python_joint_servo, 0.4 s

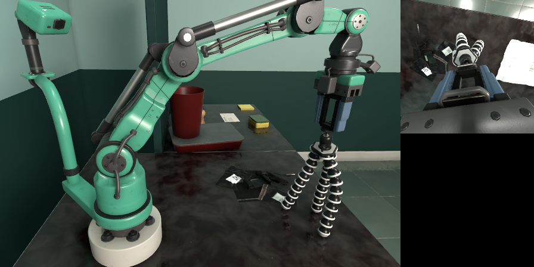R joints 40 36 71 0 89 166, 316 -262 251, 1 -2 -100, -44 -90 1, 37. Camera -205 -377 416, 69 61 -39, 66 -75 2
arm.servo_j([0.691, 0.625, 1.245, -0.003, 1.550, 2.902])
arm.gripper.move(0.037)

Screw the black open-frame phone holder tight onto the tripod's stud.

arm.servo_j([0.691, 0.641, 1.230, -0.003, 1.558, 2.907])
arm.gripper.move(0.056)
